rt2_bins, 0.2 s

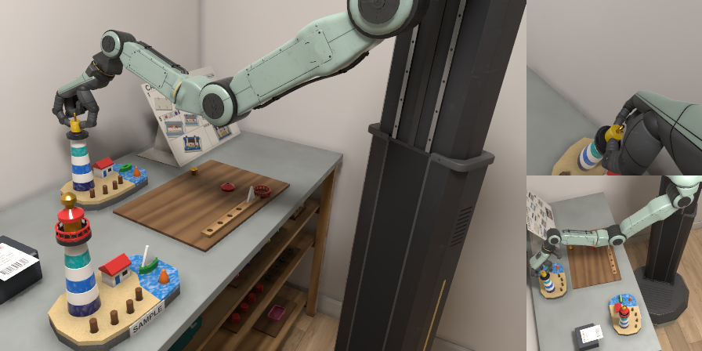R 489 -660 211, 9 7 -99, 64 -77 0, 11, tips 23 35 129, 24 76 131, 8 54 76, -13 52 67. Base. Camera 692 549 634, -51 -74 -43, -84 54 6

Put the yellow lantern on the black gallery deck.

0 128 128 126 128 128 128 255 128 128 128 128 128 128 128 128 128 128 128 128 128 128 128
